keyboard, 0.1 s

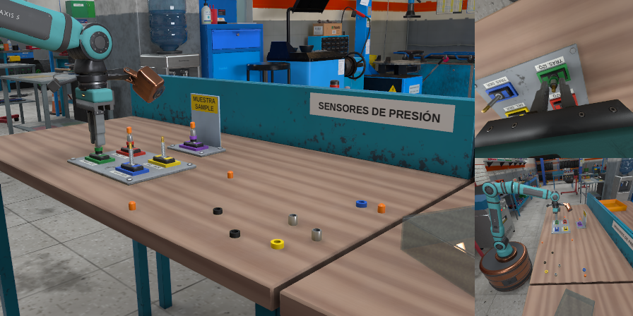R -336 237 1130, 0 100 -1, -61 0 79, 21. Camera 296, -1 25 97, 100 2 0

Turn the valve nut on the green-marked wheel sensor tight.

> q11
